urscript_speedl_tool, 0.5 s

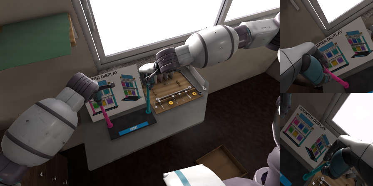R 15 573 534, 2 100 1, -57 1 82, 20, tips 21 38 153, 30 78 154, 6 78 155. L -242 574 436, 1 100 0, 42 -1 -91, 20, tips 21 -37 153, 30 -78 155, 6 -77 154. Base. Camera 865, -4 77 64, 100 5 0

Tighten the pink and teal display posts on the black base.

speedl(in_tool([-0.005, -0.002, -0.001, 0.01, 0.01, -1.32]), a=5) # right
rq_move(246) # right
set_thumb([-0.001, 0.016, 0.000]) # right
set_index([0.000, -0.015, 0.000]) # right
set_middle([0.000, -0.021, 0.000]) # right
speedl(in_tool([0.001, -0.003, -0.003, 0.00, 0.01, -1.31]), a=5) # left
rq_move(236) # left
set_thumb([0.000, -0.002, 0.001]) # left
set_index([0.000, 0.022, 0.001]) # left
set_middle([0.000, 0.015, 0.002]) # left
set_base([0.000, 0.000, 0.000])
